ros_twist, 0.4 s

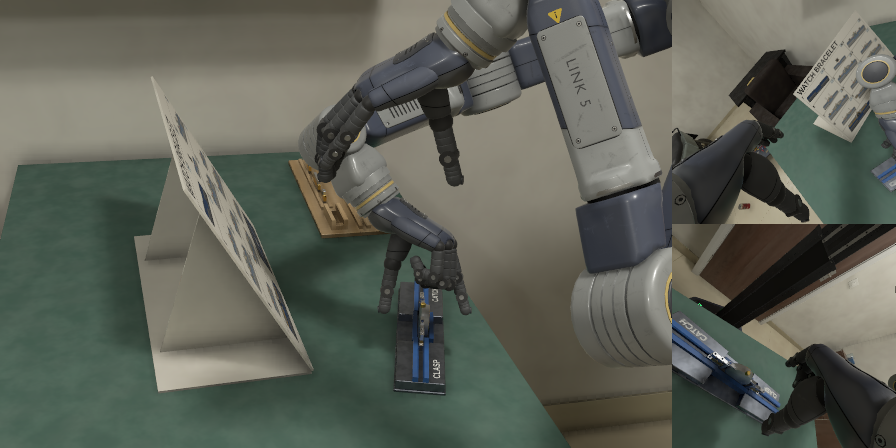R 402 129 83, -9 33 -94, -100 -3 9, 59, tips 15 -3 126, 14 99 126, 6 43 74, -10 40 66, -22 39 59. L 437 322 341, 0 0 -100, -100 0 0, 96, tips 15 12 123, 21 -106 124, 4 -106 125, -13 -107 122, -28 -104 102. Base. Camera 370 1132 676, 13 -89 -44, -99 -16 3

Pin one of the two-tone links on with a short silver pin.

right_twist: {linear: {x: 0.001, y: -0.006, z: 0.000}, angular: {x: 0.00, y: 0.00, z: -0.04}}
right_gripper: {position: 0.071}
right_thumb: {thumb_x: 0.001, thumb_y: 0.003, thumb_z: 0.000}
right_index: {index_x: 0.001, index_y: -0.005, index_z: 0.000}
right_middle: {middle_x: 0.000, middle_y: 0.000, middle_z: 0.000}
right_ring: {ring_x: 0.000, ring_y: 0.000, ring_z: 0.000}
right_little: {little_x: 0.000, little_y: 0.000, little_z: 0.000}
left_twist: {linear: {x: 0.000, y: 0.000, z: 0.000}, angular: {x: 0.00, y: 0.00, z: 0.00}}
left_gripper: {position: 0.096}
left_thumb: {thumb_x: 0.000, thumb_y: 0.000, thumb_z: 0.000}
left_index: {index_x: 0.000, index_y: 0.000, index_z: 0.000}
left_middle: {middle_x: 0.000, middle_y: 0.000, middle_z: 0.000}
left_ring: {ring_x: 0.000, ring_y: 0.000, ring_z: 0.000}
left_little: {little_x: 0.000, little_y: 0.000, little_z: 0.000}
cmd_vel: {linear: {x: 0.000, y: 0.000}, angular: {z: 0.000}}
